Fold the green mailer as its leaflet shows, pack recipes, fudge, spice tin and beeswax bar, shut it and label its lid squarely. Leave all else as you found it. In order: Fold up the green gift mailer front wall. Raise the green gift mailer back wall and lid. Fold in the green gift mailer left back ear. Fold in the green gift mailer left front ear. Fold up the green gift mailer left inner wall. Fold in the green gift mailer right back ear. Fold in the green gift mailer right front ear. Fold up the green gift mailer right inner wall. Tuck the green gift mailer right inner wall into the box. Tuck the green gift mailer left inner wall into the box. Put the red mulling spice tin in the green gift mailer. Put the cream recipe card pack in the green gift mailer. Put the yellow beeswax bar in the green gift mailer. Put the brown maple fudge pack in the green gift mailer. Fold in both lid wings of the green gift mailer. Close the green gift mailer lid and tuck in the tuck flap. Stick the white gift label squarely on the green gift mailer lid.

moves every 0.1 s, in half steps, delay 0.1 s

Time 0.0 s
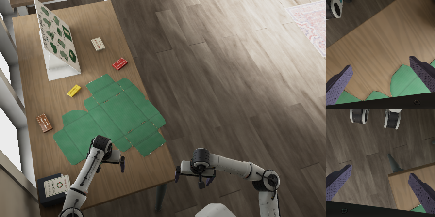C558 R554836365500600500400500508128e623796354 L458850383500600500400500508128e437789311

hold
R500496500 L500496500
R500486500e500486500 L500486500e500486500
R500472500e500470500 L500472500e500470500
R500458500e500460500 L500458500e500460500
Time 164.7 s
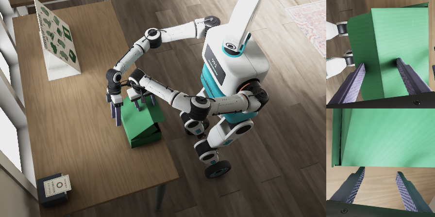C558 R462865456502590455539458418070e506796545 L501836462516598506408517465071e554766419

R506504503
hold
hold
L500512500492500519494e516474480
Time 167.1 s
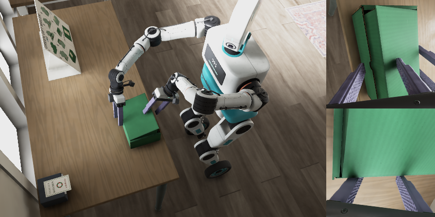C558 R464866457502589455538458418070e506797547 L506854464453586482419450469070e559755417

R498494500 L504536502508500481500
R483468494 L502522500505500489500
R471436489 L500500500
R477408491e499450476 L500458500500500498500
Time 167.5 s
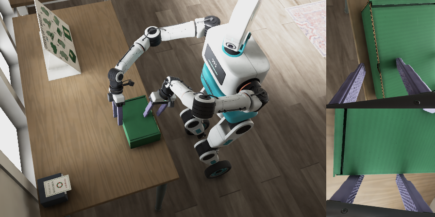C558 R462863457502589455538458418070e506796546 L507861465465593487414462467070e558759415

R489402495e499444488 L500422500e513480494
R496434498 L502440500e519468494
R500478498 L500480498
hold
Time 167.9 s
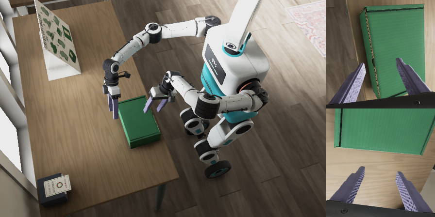C558 R459845455502589455538458418070e506786543 L507850465465593487413463467070e561754414

hold
R498488520507478507476 L476492452497500510487
R497478541514454515460 L451484403492502519474
R497472547516446518460 L442480380492502521500
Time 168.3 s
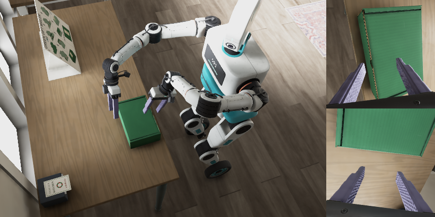C558 R459844457503590457544461420070e506786542 L505849461463592486414460467070e562753412

R497474547518446518460 L442480382492502521460e542498443
R496472549516448518500 L442480384491502523500
R495472547514448518460 L441480386491502523500e541528437
R493472547510448521465 L443480386493502523500e543546433
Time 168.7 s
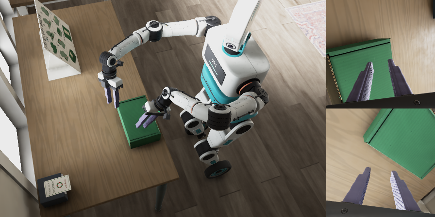C558 R458838467505595470578478441035e506780541 L492845435448583481422445472030e572753399

R493472545508448521500 L442480382493500523500e543552437
R493472545506448521500 L442478384493500523500
R493472543507448523500e497478547 L442480384491502523500
R493472543505446524500e500478550 L443480386491502523500e528540467
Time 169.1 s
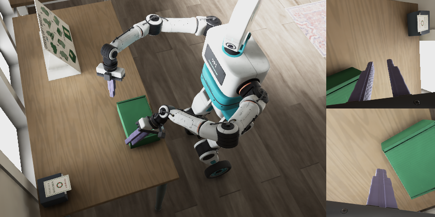C558 R456832477499597477597495475000e506776549 L480841410435573478431431475030e581763386

R492474539503450522500 L448480395492502521500e527544471
R495484525501470512500 L468486433495500513500
L489492477
R500498500 L498498500
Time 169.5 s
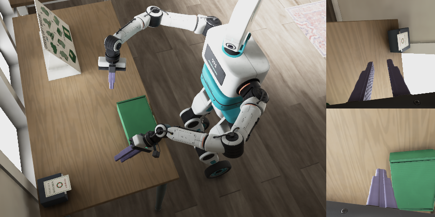C558 R455827485492597478599510508000e505773559 L470837389426562475441422480030e586769380

R502500500500500500500
hold
R500500500
B501500500
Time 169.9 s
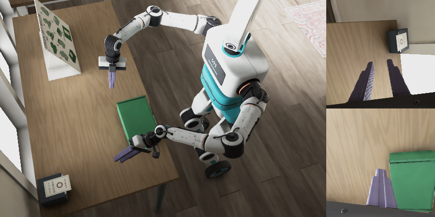C558 R455827485492597478599511509000e505773559 L470837389426562475441421480030e586770380

B509500500
B523500500
B538500500
B549500499
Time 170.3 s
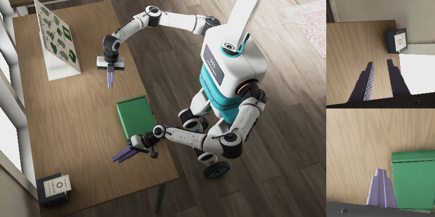C558 R452826484491597478599511509000e501773557 L466836388425561475442421480030e582770379

B555500499
B556500500
B552500500
B543500499
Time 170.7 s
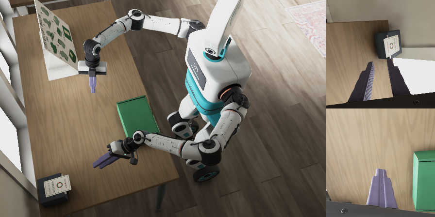C558 R430827476492597478599510508000e480773550 L444837380426562475441421480030e560770371

B529500499
B513500500
hold
hold
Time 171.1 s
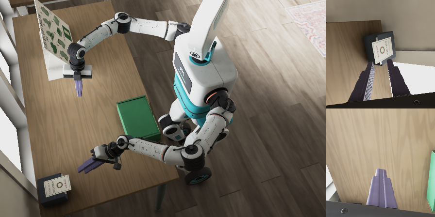C558 R416827471492597478599510508000e467773545 L430837375426562475441422480030e547769366

hold
hold
hold
hold
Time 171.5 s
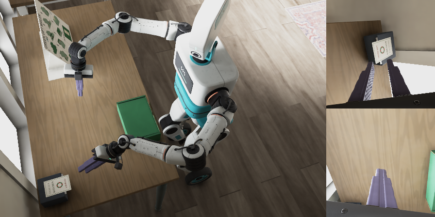C558 R417827471492597478599510508000e468773545 L431837375426562475441421480030e548769366

L496512498497500508500
L490524497494500517500
L490530497494500521500
L490528497494500521500
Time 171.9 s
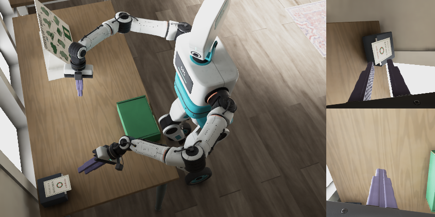C558 R417827471492597478599510508000e468773545 L430839375422557473446418482030e547773365

L489528495492498521500
L487528495493498523500
L483530496493500523500
L481532494491500525500
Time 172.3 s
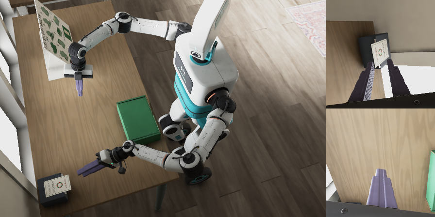C558 R417827471492597478599510508000e468773545 L428845374415542470460409486030e547785364

L479534494491500525500
L477536493491500525500
L462532488492500521500e473554529
L446528482496500515500e462542539
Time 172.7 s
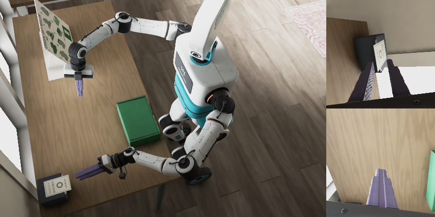C558 R417827471492597478599510508000e468773545 L423853373409524468477403492030e545800367

L441518481e460528539
L450512484498500502500
L471506489
hold
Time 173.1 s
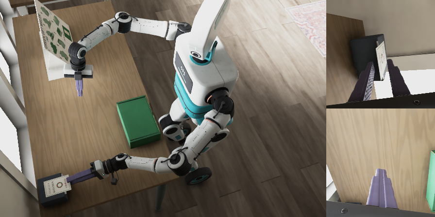C558 R417827471492597478599510508000e468773545 L412858369407517467484401494030e537807375

hold
L500498500500500500470
hold
hold
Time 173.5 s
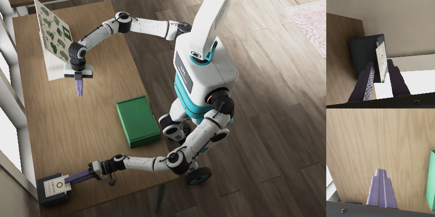C558 R417827471492597478599510508000e468773545 L411858368407517467484401494030e536808376

hold
hold
hold
L502502500
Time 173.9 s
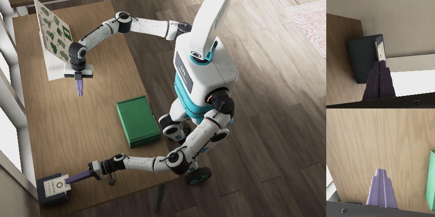C558 R417827471492597478599510508000e468773545 L411857368407516467485401495000e536807376

L504490500
L508472503
L517450506
L525434507e524452467
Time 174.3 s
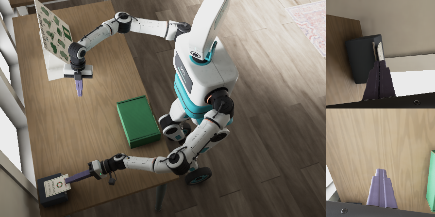C558 R417827471492597478599510508000e468773545 L411855369407517467484401494000e537806374

L533418510e534442462
L540412516e538442463
L527440511
L508480503
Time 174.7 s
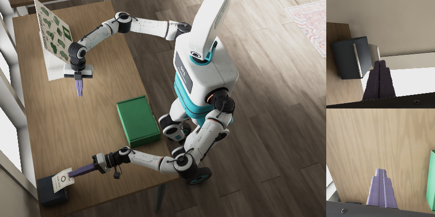C558 R417827471492597478599510508000e468773545 L418838371407517467484401494000e544794367

hold
hold
hold
hold
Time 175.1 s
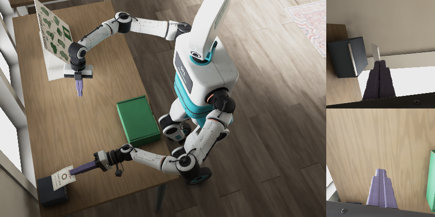C558 R417827471492597478599510508000e468773545 L419835371407517467484401494000e545793366

hold
R502500500
hold
hold
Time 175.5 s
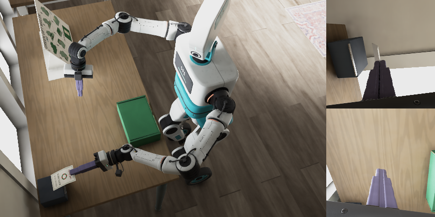C558 R417827471492597478599510508000e468773545 L419835371407517467484401494000e545793366

hold
B496500502
B487500508
R502498502 B473500517
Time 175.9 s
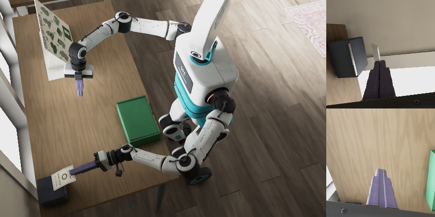C558 R418827471492597478599510508000e468773545 L420836371407517467484401494000e546793366

L506496501500500500500 B460499525
R506496499 L506496499 B449498532
L504496500 B442498536
B439498539
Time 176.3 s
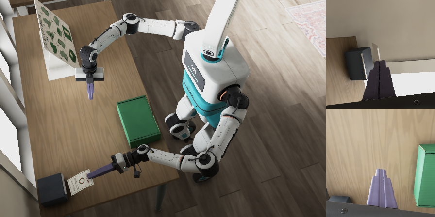C558 R434827466494597478598510515000e479773544 L444836367410517461484402493000e569793370

L502498500 B440498538
B444498536
B451498531
B461499525
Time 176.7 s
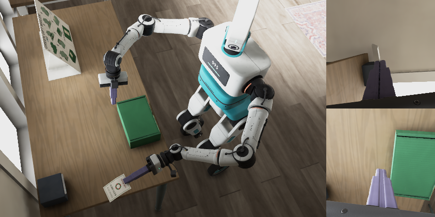C558 R463827460496597477596510527000e498773542 L483835362415517451485401491000e608793380

B473500518
R496502500 L494504501 B487500509
hold
hold
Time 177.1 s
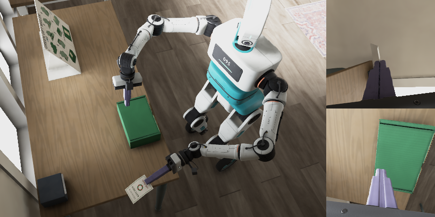C558 R477826459497597477594511532000e507773543 L503835362418517446486401491000e626793387

hold
hold
hold
hold
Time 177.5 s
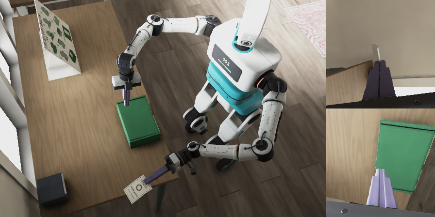C558 R476827459497597477594510532000e507773543 L502835362418517446486402490000e625793387

R502500498 L498500551500504500500
L495500599500506500500
R502500500500498500500 L492502622500506500500e469504512
L492502620500508500500e463502514
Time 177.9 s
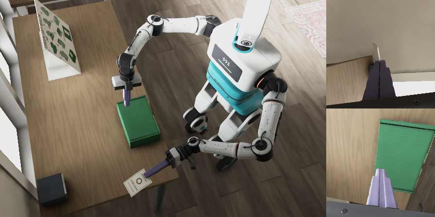C558 R476827458497597477594510532000e507773542 L501835373416517448485402491000e624793387

L494502620500508500500
L493502618500508500500
L492502620500508500500e453516526
L494502620500508500500e447510530
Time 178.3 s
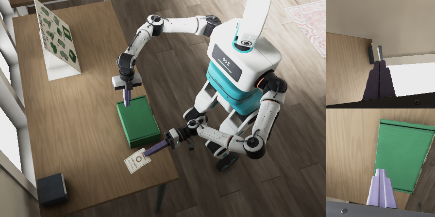C558 R476827458497597477594510533000e507773542 L500836399414518453485402492000e615795391

L493502618500508500500e444514537
L493502618500506500500e443520543
L494502620500506500500e441522549
L494502620500508500500e442516553
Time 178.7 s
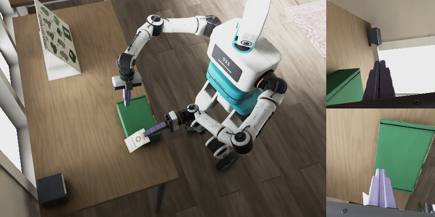C558 R476827458497597477594510533000e507773542 L499836425411518458484402493000e604799399

L493500618500508500500
L493500618500508500500
L493502618500508502500
L495502609500508502500e454516570
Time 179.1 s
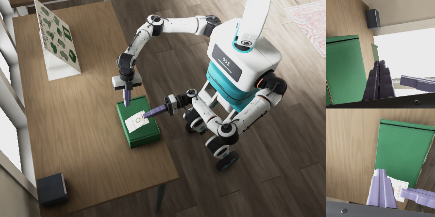C558 R476827458497597477594510533000e507773542 L497837451409518463484402493000e591803412

L496500569
L499498524
R500500498
hold
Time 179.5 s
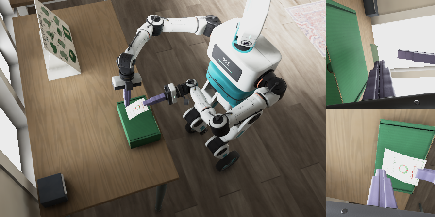C558 R476827459497597477594510533000e507773542 L496837466408517466484401494000e585805422

hold
hold
L500500498
R498500498 L498500498
hold
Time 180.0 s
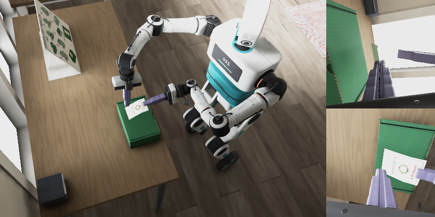C558 R476827458497597477594510533000e507773542 L496837466408517466484401494000e585805421

hold
L500500500
hold
L498516500
L494542503
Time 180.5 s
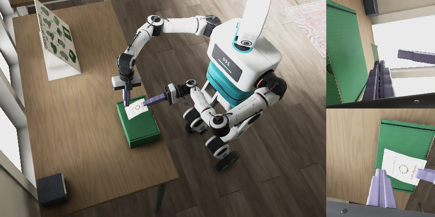C558 R476827458497597477594510533000e507773542 L496837466408517466484401494000e585805421

R502528502 L494552505
R506578503 L496542502
R511616505 L502532504
R511624505e491554513 L506528503
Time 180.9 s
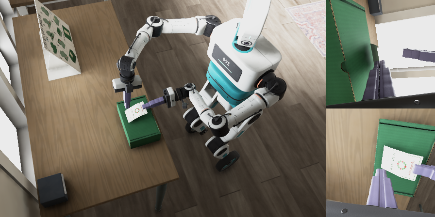C558 R477834458497597477594510533000e506777543 L495846466408517466484401494000e585811424

R508598503e497536508 L510528503
R504556502e496522504 L510530503
R502526502 L506524501500500498500
R500516500
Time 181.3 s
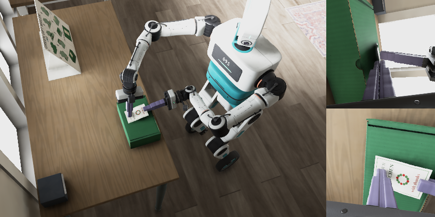C558 R478855459497597477594510533000e505786545 L497852467408517466484401494000e586814425

R500516500 L500500500
L500496500
L500494500500500500514
L502496502500500500513
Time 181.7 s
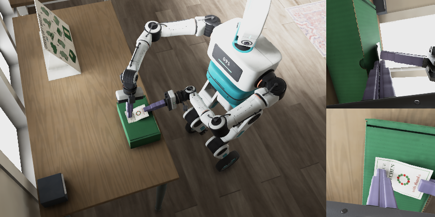C558 R478856459497597476594511532000e505786546 L497853467408518466484402494000e586814425

L502498502
hold
R500514500
hold
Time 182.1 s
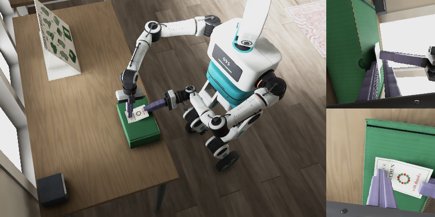C558 R478856459497597477594511533000e505786546 L497852467408518466484402494013e586814425

L510498503
L536494512e502498496
R500500500 L552486494500500500510e509492477
R500476500 L553478454e526480445
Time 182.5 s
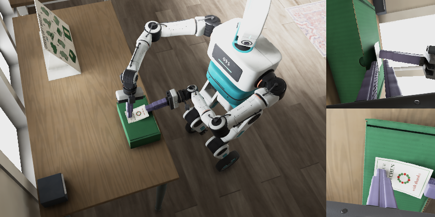C558 R478856459497597477594511532000e505786546 L501851469408518466484402494013e586814424

R521466506 L551472416500500500524e545466418
R556478518 L550466396e562456406
R559506523 L551466387500498502537e576452405
R530528515 L549466386e586446410
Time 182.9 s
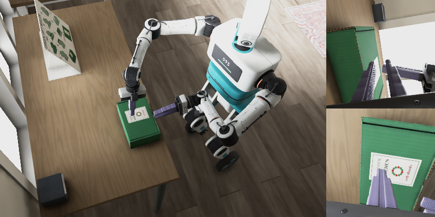C558 R484851461497597477594511533000e504784549 L513846453407518467483402494034e596808409

R506534503 L538474411
R500526500 L517486458500500500500
R500514500 L503498492
hold
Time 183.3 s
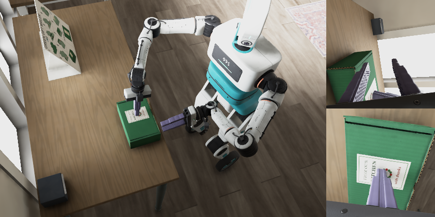C558 R488856463497597477594511533000e504786552 L521840436407517467484402494050e610799395

R500498500
R500474500
R519464508
R557480522 L502498500
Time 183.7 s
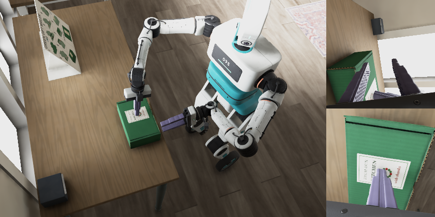C558 R488854462497597477594510533000e504785552 L520841436408517466484402494050e610799395

R563506523
R532526512e499504510
R508532503
R500526500
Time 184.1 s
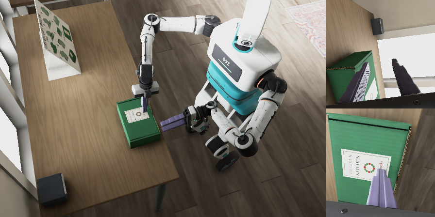C558 R498854466497597477594511533000e504784557 L521840436408517466484402494050e610799395

R500514500
hold
hold
hold
hold
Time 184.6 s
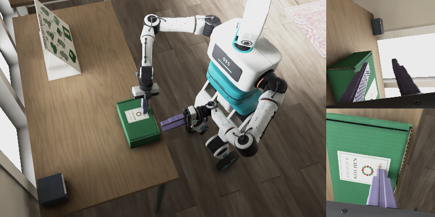C558 R498856466497597477594511533000e504785557 L521840436408517466484401494050e610799395

R498462516500500500514 L515488474500500500503
R498414534500500500535 L530474450500500500506
R497390559500500500500 L539468441e572460461
R497398579502500500540 L539468441500500500510
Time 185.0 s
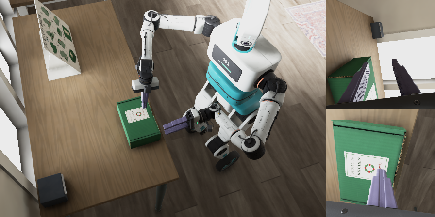C558 R497845471497597476594511533000e504782561 L525837429408517466484402494053e616797391

R494404589500500500540e515458579 L538470441
R496412585500500498535 L534472446
R498444555502500498500 L522482467
R498480518 L507494489
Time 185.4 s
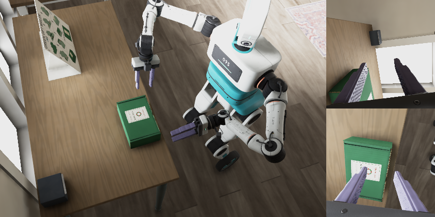C558 R497825489497597476594511532060e507774577 L533831417408517466484402494060e634789384

hold
R500502500
hold
hold
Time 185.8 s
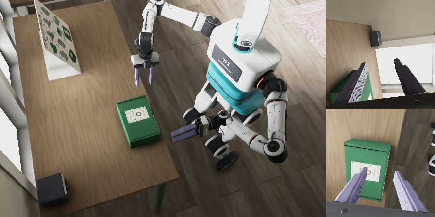C558 R497824490497597477594510532060e507773579 L533830416408518466484402494060e636789384

hold
hold
hold
hold
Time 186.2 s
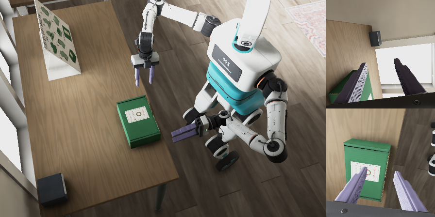C558 R496824490497597477594510532060e507773579 L533830416408517466484402494060e636789384

hold
hold
hold
hold
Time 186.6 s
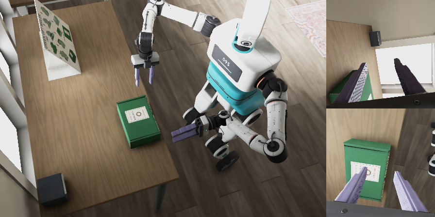C558 R496824490497597477594510532060e507773579 L533831416408518466484402494060e636789384

done
